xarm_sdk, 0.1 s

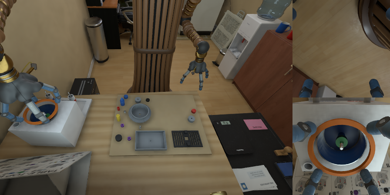R 683 -552 993, 0 0 -100, 74 68 0, 126, tips 0 -72 179, 72 0 179, 0 74 179, -73 0 179. L 201 323 752, 0 11 -99, 20 -97 -10, 195, tips 0 110 179, 110 0 179, 0 -110 179, -110 0 179. Base. Camera 1036 -111 1492, -65 4 -76, 1 100 4
right.set_servo_cartesian([683.2, -552.2, 992.9, -179.8, 0.0, 132.6])
right.set_gripper_position(549)
right.move_thumb(0.0, -72.0, 179.1)
right.move_index(72.4, 0.1, 178.7)
right.move_middle(-0.3, 73.7, 178.6)
right.move_ring(-73.1, -0.1, 178.7)
left.set_servo_cartesian([200.7, 322.5, 751.7, -174.0, -1.1, 11.7])
left.set_gripper_position(850)
left.move_thumb(0.0, 109.8, 178.8)
left.move_index(109.8, 0.0, 178.8)
left.move_middle(0.0, -109.9, 178.8)
left.move_ring(-109.9, 0.0, 178.8)
base.move(0.0, 0.0, 0.0)

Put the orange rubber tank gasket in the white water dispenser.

right.set_servo_cartesian([683.3, -552.2, 986.9, -179.8, 0.0, 132.6])
right.set_gripper_position(486)
right.move_thumb(0.0, -69.8, 179.0)
right.move_index(68.6, 0.7, 178.7)
right.move_middle(-0.4, 69.6, 178.5)
right.move_ring(-68.9, 0.0, 178.6)
left.set_servo_cartesian([200.7, 322.4, 751.7, -174.0, -1.1, 11.7])
base.move(0.1, 0.2, 0.0)
